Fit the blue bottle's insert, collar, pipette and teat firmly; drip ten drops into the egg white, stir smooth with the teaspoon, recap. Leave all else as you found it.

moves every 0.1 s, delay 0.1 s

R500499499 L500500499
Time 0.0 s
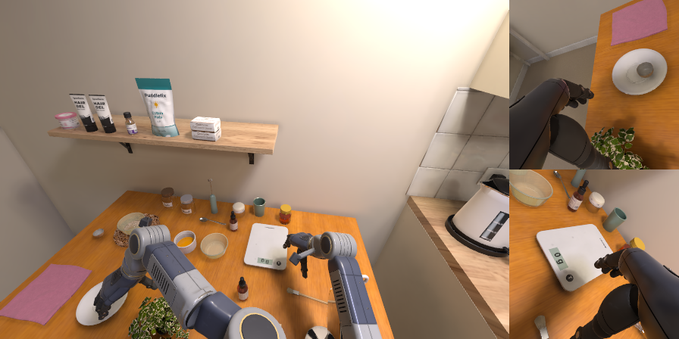C532 R535659360495600502461496592096t515488623i521606624m504606625r487607622l472604602e553637264 L416649325503600507594494533096t515512623i521394624m504394625r487393622l472396602e499599278 E496532

hold
L499500499
L497500498501499501500
L495500498502499502500
L494500498503499503500e502500498
L493501497504498504500e503499497
L492501497505497505500e502501496
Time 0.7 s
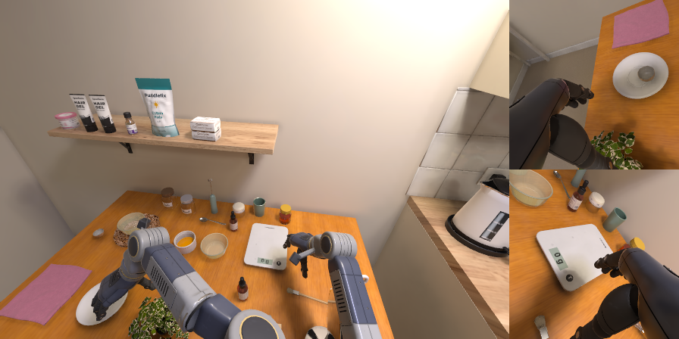C532 R535659360495600502461496592096t515488623i521606624m504606625r487607622l472604602e554637264 L414649325500599510594496534096t515512623i521394624m504394625r487393622l472396602e499600277 E496532

L491501497505498506500e501503496
L489500496506498506500e502503495
L488499496507497507500e502503495
L487499495508497508500e502503494
L485498494509497509500e502504493
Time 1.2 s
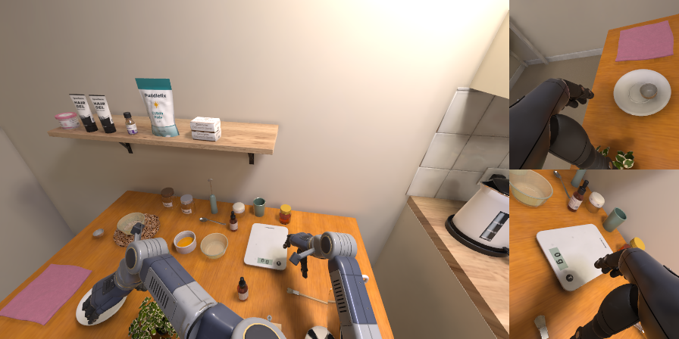C532 R535659360495600502461496592096t515488623i521606624m504606625r487607622l472604602e554637264 L408649324488597520592503539096t515512623i521394624m504394625r487393622l472396602e501601274 E496532

L484497494509497509500e502504493
L484495493510497510500e502505492
L484493493511498511500e503505490
L483491493512498511500e503505490
L483489492513499511500e502505490
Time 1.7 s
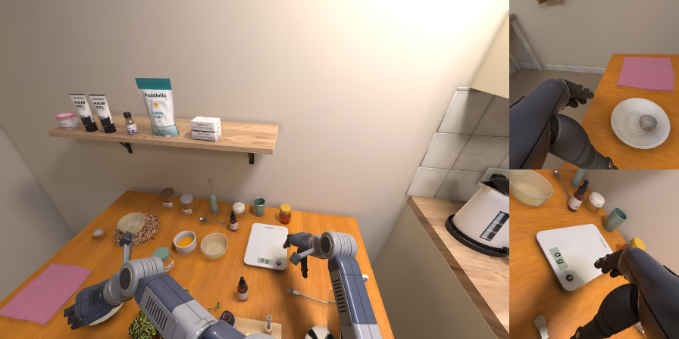C532 R535659360495600502461496592096t515488623i521606624m504606625r487607622l472604602e553637264 L397646321468587538588513545096t515512623i521394624m504394625r487393622l472396602e503603268 E496532

L484487492514500512500e503506488
L485484492514501512500e502506488
L486481492515502512500e502507487
L488478492516504512500e502507487
L491477493516506512500e501507486
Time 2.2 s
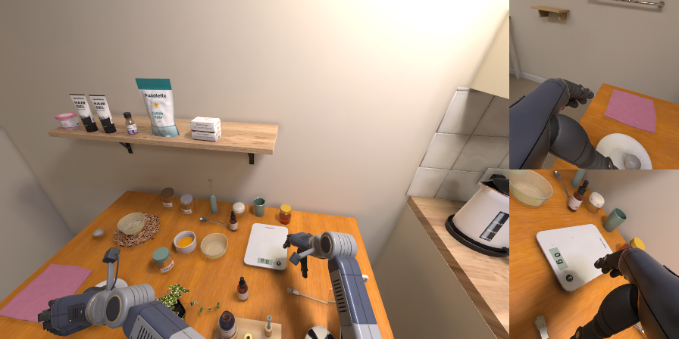C532 R535659360495600502461496592096t515488623i521606624m504606625r487607622l472604602e553637264 L389638319453566558586519548096t515512623i521394624m504394625r487393622l472396602e504606263 E496532

L495476496516508511500e501508485
L502478503515512510500e500509485
L512485514514517508500e499509484
L527497530513522505500e497510484
L545513547511528502500e495512484
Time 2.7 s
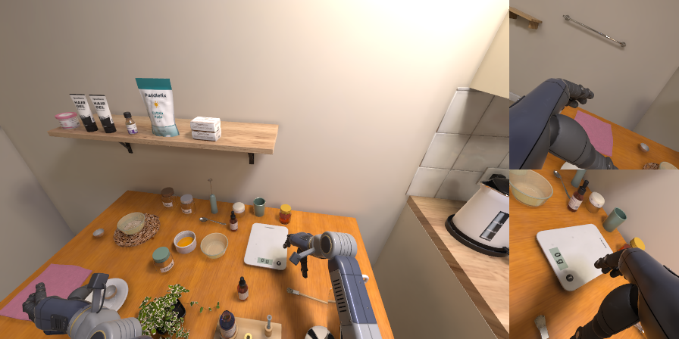C532 R535659360495600502461496592096t515488623i521606624m504606625r487607622l472604602e554637264 L390626321458537583590523536096t515512623i521394624m504394625r487393622l472396602e505609255 E496532

L561526556510531500500
L570530552510530499500e494511488
L574526543512528499500e492513488
L570509534516527501500
L551473526522527505500e483517500
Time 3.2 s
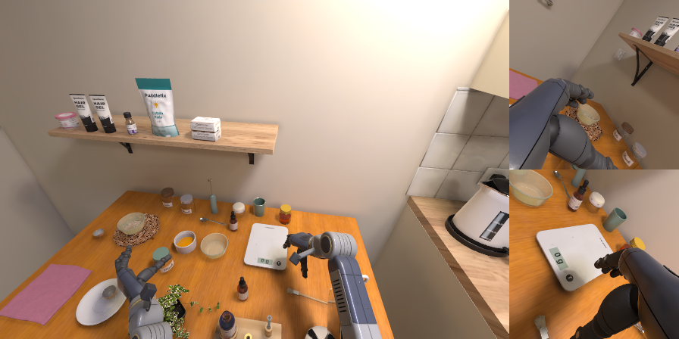C532 R535659360495600502461496592096t515488623i521606624m504606625r487607622l472604602e553637264 L425637349509516598597521488096t515512623i521394624m504394625r487393622l472396602e502615248 E496532

L528437517526527509500e476520510
L514423507522528511500e472520515
L512430497514529512500e471518516
L516447489505529513500e471516515
L519464484497528513500e471515512
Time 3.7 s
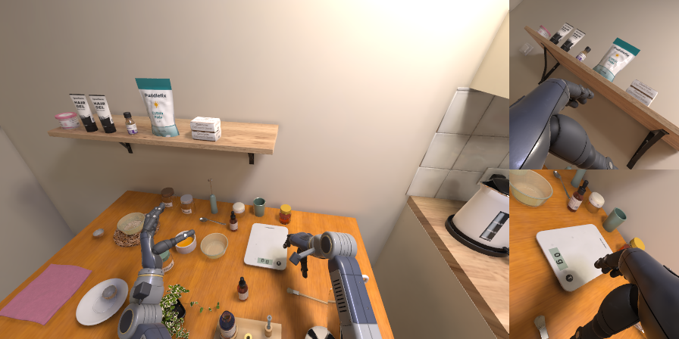C532 R535659360495600502461496592096t515488623i521606624m504606625r487607622l472604602e554637264 L445607356559486580575547453096t515512623i521394624m504394625r487393622l472396602e490625252 E496532

L520481481488526512500e471514509
L517496479480522511500e471513506
L512508477474518509500e470512503
L508513478471513508500e472510502
L507507486477507506500e477506505
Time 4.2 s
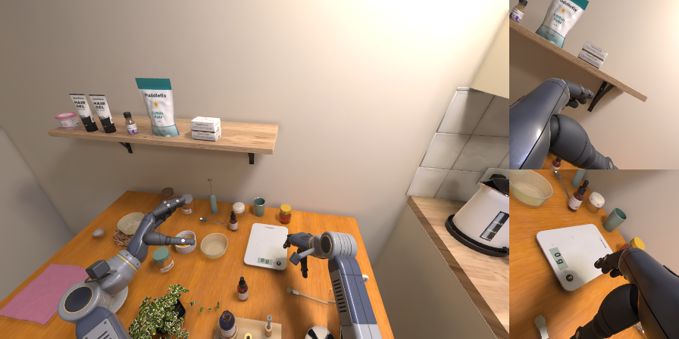C532 R535659360495600502461496592096t515488623i521606624m504606625r487607622l472604602e554637264 L456600345588518543534538414096t515512623i521394624m504394625r487393622l472396602e474632255 E496532

L510492498488504503500e484502510
L515477509499505501500e488498516
L518467515507505500500e489496519
L518465516509505501500e489496519
L519465514509504502500e488495519
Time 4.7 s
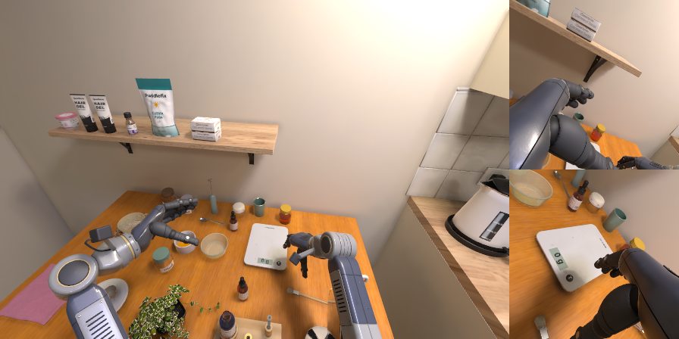C532 R535659360495600502461496592096t515488623i521606624m504606625r487607622l472604602e554637264 L463595345591531529522524405096t515512623i521394624m504394625r487393622l472396602e465633262 E496532

L519466511508504502500e486495517
L519470509508504503500e484495516
L518473508507504503500e483494515
L518476507506504504500e481494515
L518480506506504505500e480494514
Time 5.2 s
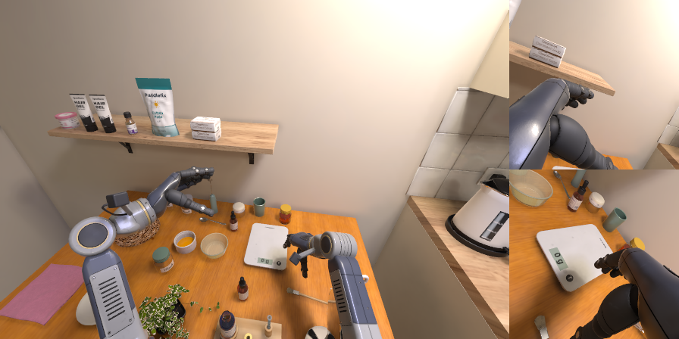C532 R535659360495600502461496592096t515488623i521606624m504606625r487607622l472604602e554637264 L473577352591532525512538408096t515512623i521394624m504394625r487393622l472396602e456630271 E496532

L517484505505504506500e479493512
L517487504504503507500e478493511
L516492503503503507500e477493510
L515497503502502507500e477493508
L513501503501502507500e477493507
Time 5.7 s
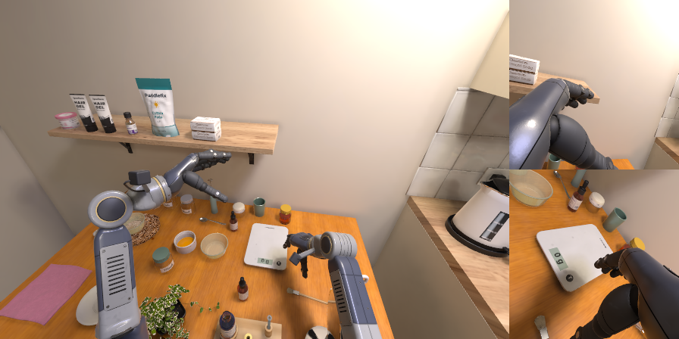C532 R535659360495600502461496592096t515488623i521606624m504606625r487607622l472604602e554637264 L483570355588542521500546411096t515512623i521394624m504394625r487393622l472396602e444626278 E496532

L512505504501502508500e476492506
L510508504500501508500e476491505
L509512503499501508500e476491503
L507516503499501508500e476491502
L504518503498500509500e477491501
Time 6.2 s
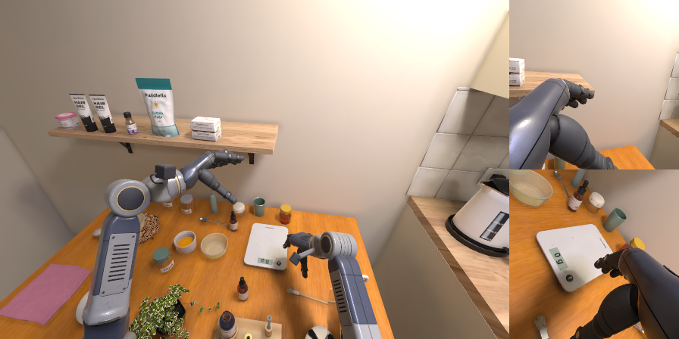C532 R535659360495600502461496592096t515488623i521606624m504606625r487607622l472604602e554637264 L489574358582555518490546412096t515512623i521394624m504394625r487393622l472396602e431622281 E496532

L502521503497500509500e478491500
L500522504497500508500e478491499
L498524503497499508500e479492498
L496525502497499508500e480492497
L495527502496499507500e481491496
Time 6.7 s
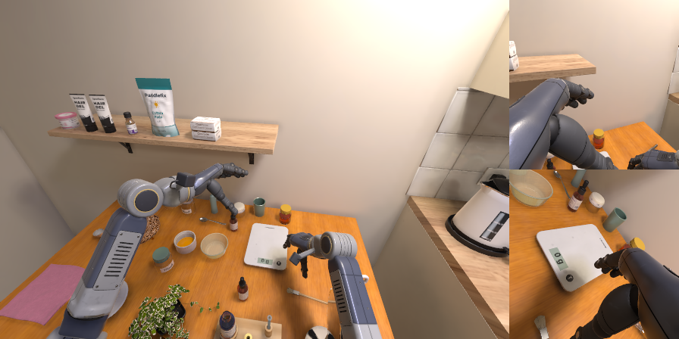C532 R535659360495600502461496592096t515488623i521606624m504606625r487607622l472604602e554637264 L490587360572568516483539409096t515512623i521394624m504394625r487393622l472396602e418617280 E496532

L493526501496499506500e481491495
L490525499495498506500e482492494
L488524497494497505500e482492494
L488522494493497503500e482492492
L487519491493497502500e483493491
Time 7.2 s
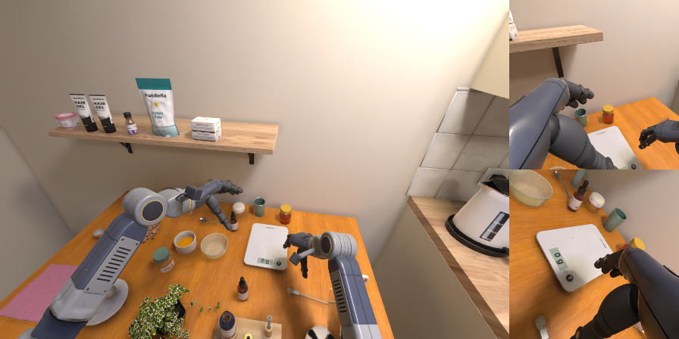C532 R535659360495600502461496592096t515488623i521606624m504606625r487607622l472604602e554637264 L484604360562578510482526405096t515512623i521394624m504394625r487393622l472396602e406612276 E496532

L487516489492496501500e484494490
L487514488492496500500e485494490
L489512487492496499500e487495490
L490510488493496498500e489495490
L492508489494497499500e490495491
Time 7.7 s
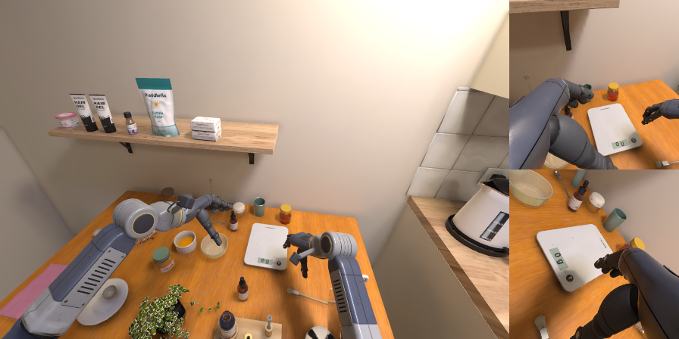C532 R535659360495600502461496592096t515488623i521606624m504606625r487607622l472604602e554637264 L478612355562579504489513401096t515512623i521394624m504394625r487393622l472396602e399610271 E496532

R500500499 L493507490494497499500e492496493
L494507491494497499500e493497494
L495505492495497499500e494497495
L496504493497498499500e495498496
L497503495498499500500e497499497
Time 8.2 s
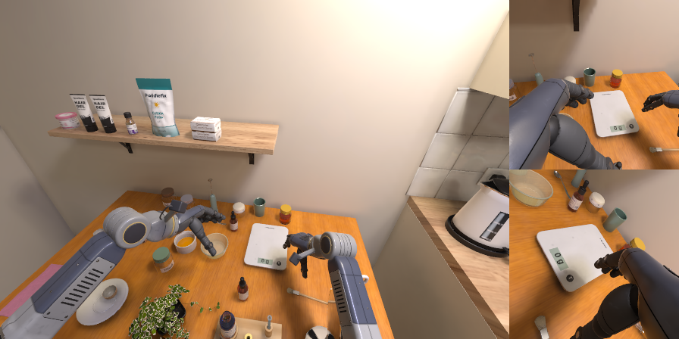C532 R535659360495600502461496592096t515488623i521606624m504606625r487607622l472604602e554637264 L474616350564577499496502400096t515512623i521394624m504394625r487393622l472396602e395608266 E496532

L499502496498500500500e499499499
Le499499500
hold
L500499499
hold
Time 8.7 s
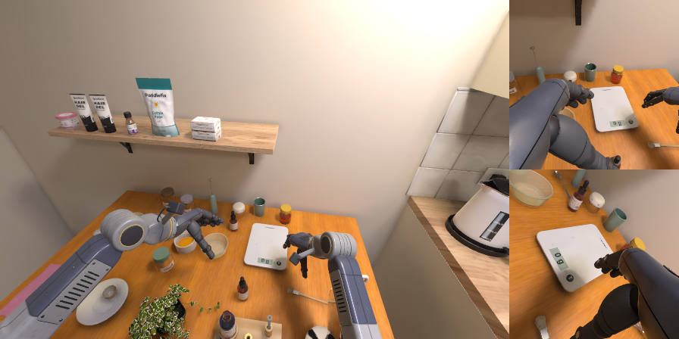C532 R535659360495600502461496592096t515488623i521606624m504606625r487607622l472604602e554637264 L473617348564577498496500400096t515512623i521394624m504394625r487393622l472396602e394608265 E496532

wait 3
L501499498
hold
hold
L500498499
R500495499e500495501 L500494499e500495500
R500487499e500487501 L501487499e500488500
R501479499e500481501 L501480498e500481501
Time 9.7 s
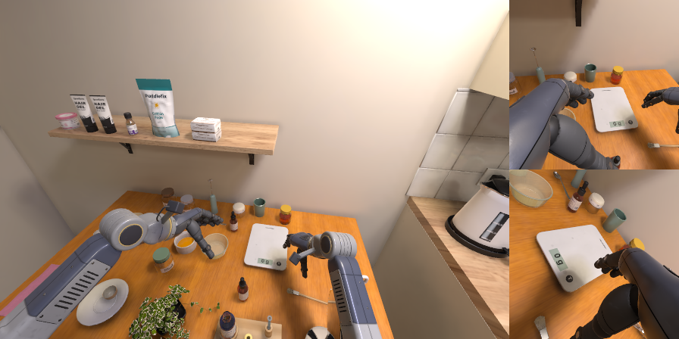C532 R535659360495600502461496592096t515488623i521606624m504606625r487607622l472604602e554638264 L473616348564577498497500400096t515512623i521394624m504394625r487393622l472396602e394608265 E496532

R501475499e500479502 L501476498e500478502
R500475499e500479503 L500475499e500478502
R500478499e500480502 L501478499e500479502
R500484499e500481500 L501484499e501482499
Re500486498 L501492499e501489498
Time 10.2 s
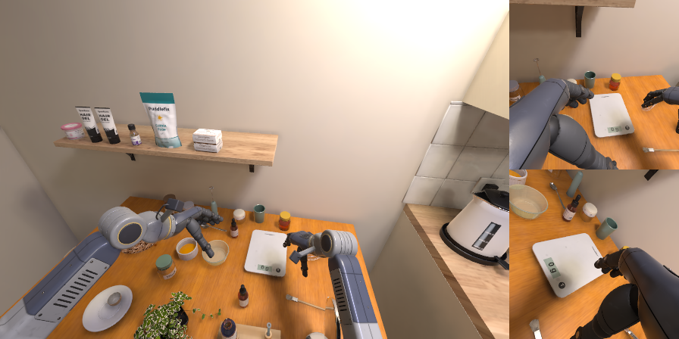C532 R535657360495600502461496592096t515488623i521606624m504606625r487607622l472604602e554638265 L473615348564577498497500400096t515512623i521394624m504394625r487393622l472396602e394608266 E496532

R501499499 L500498499
hold
hold
hold
R500490499
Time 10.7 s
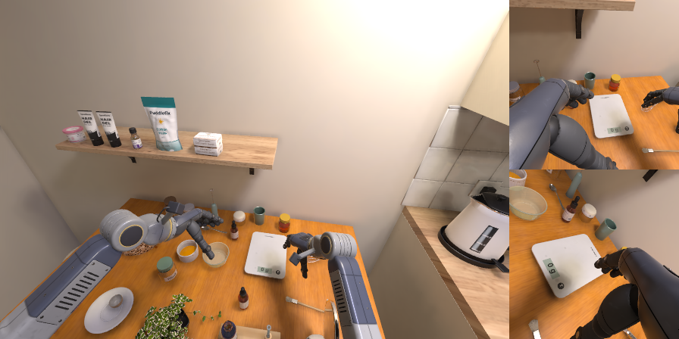C532 R535659360495600502461496592096t515488623i521606624m504606625r487607622l472604602e554637264 L473617348564577498496500400096t515512623i521394624m504394625r487393622l472396602e394608265 E496532

R500479498
R499469497
R496462495500502500500
R486463486499507501500
R476468476499511503500
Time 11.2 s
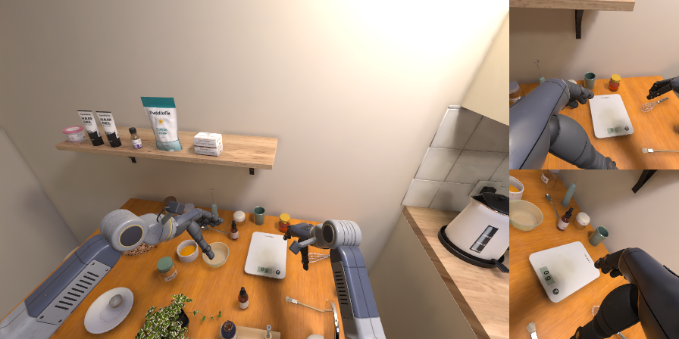C532 R534645358495600502464496593096t515488623i521606624m504606625r487607622l472604602e554636268 L473617348564577498496500400096t515512623i521394624m504394625r487393622l472396602e394608265 E496532

R467476468499515504500
R462483462498517504500
R460488461498518504500
R460490462498519504500
R462491463498518504500
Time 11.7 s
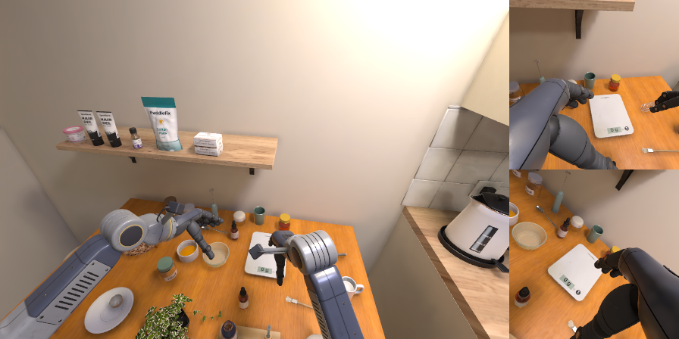C532 R512634337487599503498497600096t515488623i521606624m504606625r487607622l472604602e548638262 L473617348564577498496500400096t515512623i521394624m504394625r487393622l472396602e394608265 E496532

R466492467498515504500
R474494475498511503500
R483495483499508502500
R493498491499504501500
hold
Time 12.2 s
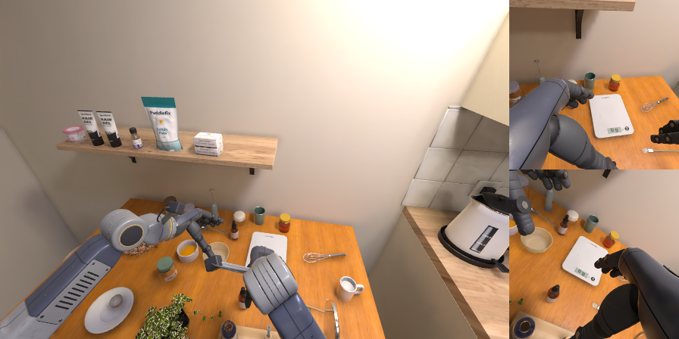C532 R499631326483599504518499598096t515488623i521606624m504606625r487607622l472604602e544637262 L473617348564577498496500400096t515512623i521394624m504394625r487393622l472396602e394608265 E496532

hold
hold
hold
R500499499
hold
R501499498
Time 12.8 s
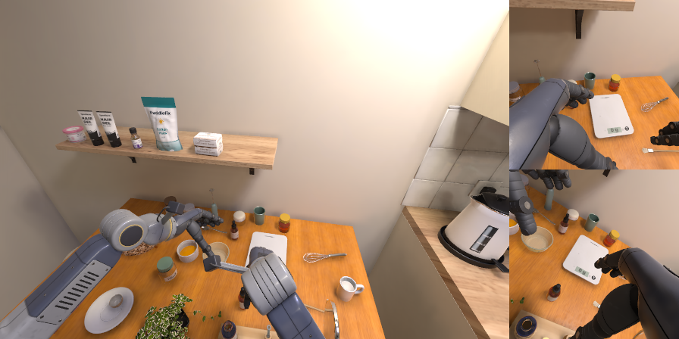C532 R499631326483599503518500598096t515488623i521606624m504606625r487607622l472604602e544637263 L473617348564577498496500400096t515512623i521394624m504394625r487393622l472396602e394608265 E496532

hold
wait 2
B499501496
B497506486
B495512472
B493518458
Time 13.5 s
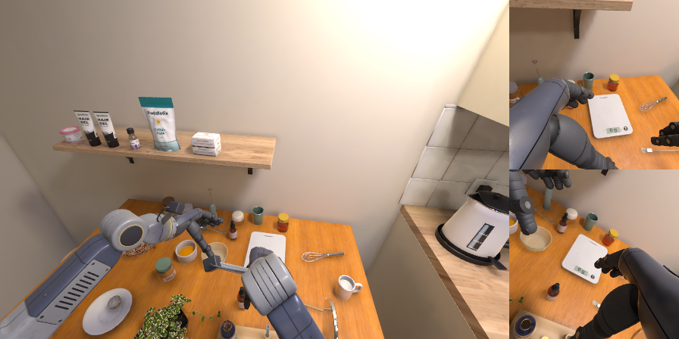C532 R499631325483599503517500598096t515488623i521606624m504606625r487607622l472604602e543637262 L473617348564577498497500400096t515512623i521394624m504394625r487393622l472396602e393608265 E496532

B490522446
B489526437
B488529431
B488530430
B489528432
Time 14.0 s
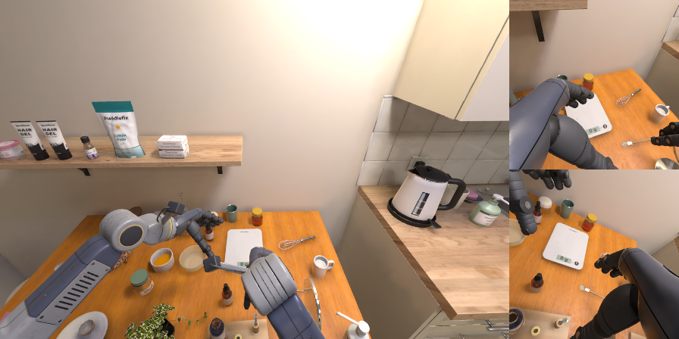C532 R499630325483599503517500598096t515488623i521606624m504606625r487607622l472604602e543637261 L473617348564577498496500400096t515512623i521394624m504394625r487393622l472396602e393608267 E496532

B490526436
B490523444
B492519455
B495513468
B497506483
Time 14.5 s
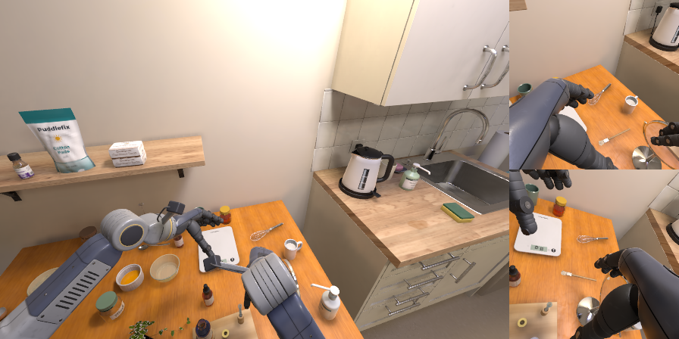C532 R499630326483599503517500598096t515488623i521606624m504606625r487607622l472604602e544637263 L473617348564577498496500400096t515512623i521394624m504394625r487393622l472396602e394608265 E496532

hold
hold
hold
hold
hold
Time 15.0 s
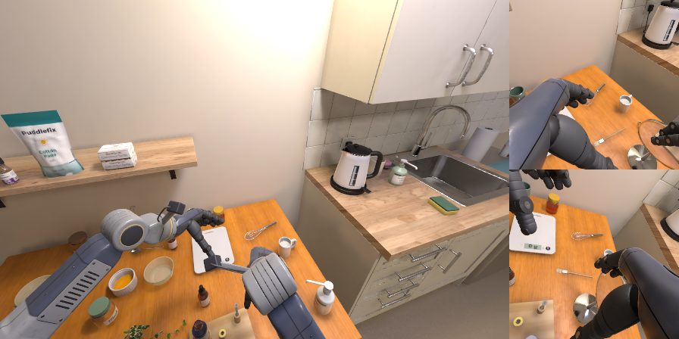C532 R499631325483599503518500598096t515488623i521606624m504606625r487607622l472604602e544637262 L473617348564577498496500400096t515512623i521394624m504394625r487393622l472396602e394608265 E496532

E507509
E526533
E551565
E572593
E582605
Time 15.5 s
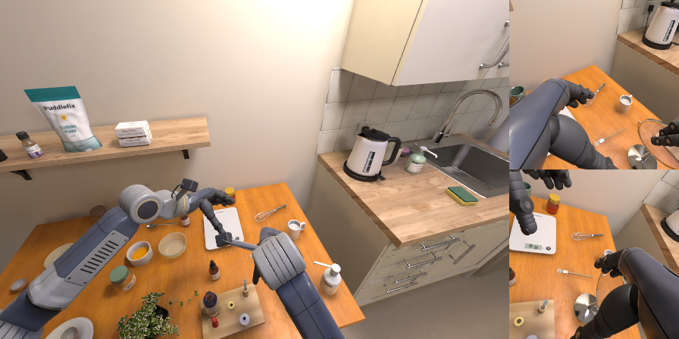C539 R508628326484599505527500596096t515488623i521606624m504606625r487607622l472604602e547634259 L484614351564577492487500401096t515512623i521394624m504394625r487393622l472396602e398605276 E501539

E575597
E554569
hold
hold
hold
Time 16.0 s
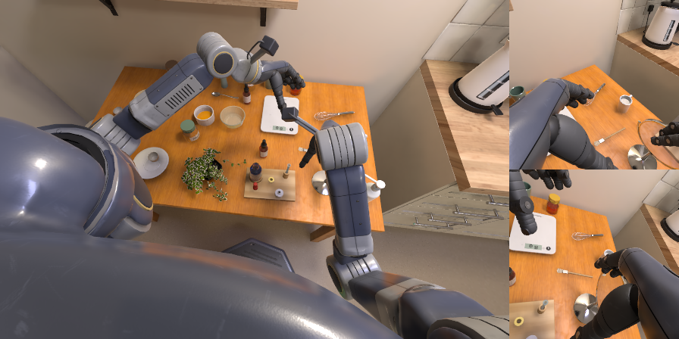C565 R542619324486599510559500581096t515488623i521606624m504606625r487607622l472604602e555626248 L528606356557577470453500412096t515512623i521394624m504394625r487393622l472396602e421597315 E521565

hold
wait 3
Rm500498500
Ri498500500m500481499r500489501l500498501
Ri496500500m500456485r500458494l502476507
Ri495500500m502445462r502436467l506446496
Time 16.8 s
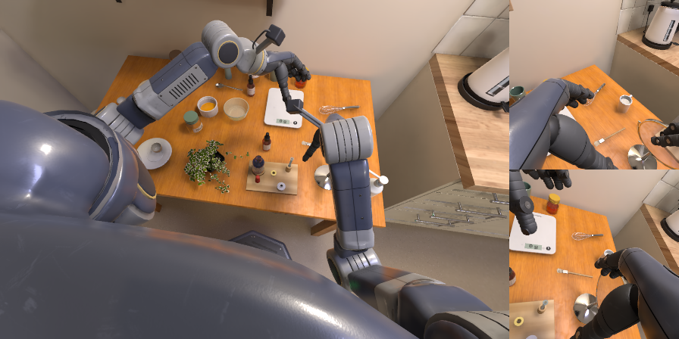C566 R543619324487599510560500580096t515488623i520606624m504594625r487600622l472602603e555626248 L530605356556577469452500412096t515512623i521394624m504394625r487393622l472396602e422596317 E522566

Rm502458456r503449447l507439468
Ri498500500m502482469r502476456l504462454
Rl502488463
Rm500499494l500500483
Rm500500495r500501495l501500494
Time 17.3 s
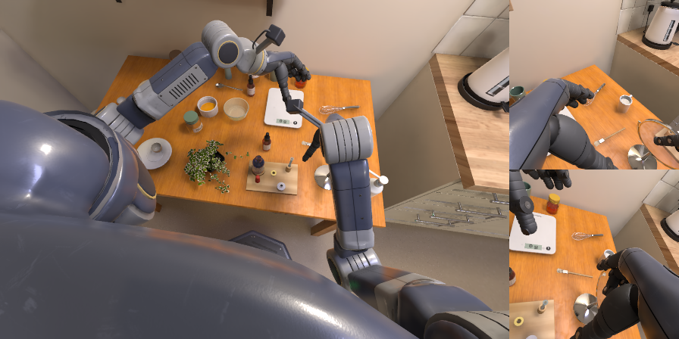C566 R543619324487599510560500580072t515488623i516605624m506544579r490539570l478539563e555626248 L530605356556577469452500412096t515512623i521394624m504394625r487393622l472396602e422596317 E522566

Rr500501496
Li501500500r500511501l500502501
Li502500500m501500500r500542494l502524507
Li502500500m502500500r502564467l506554496
Lm502500500r503551448l507561468
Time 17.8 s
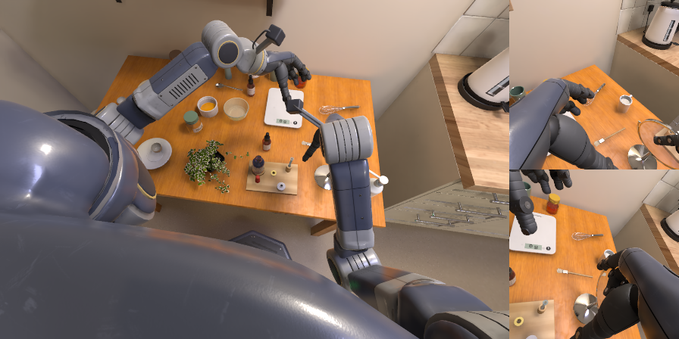C566 R543619324487599510560500580072t515488623i516606624m506544574r490540567l479539559e555626248 L530605356556577469452500412096t515512623i522395624m504394625r487422620l473410608e422596317 E522566

Lr502524456l504538454
Li501500500l502512463
Ll500500483
Rt500501500i500499500 Lt500499500i500502501m500501500r500499495l501500494
R498499495501503500500t500509502i500491502 L498504498500502499500t500491501i500512501m500509500
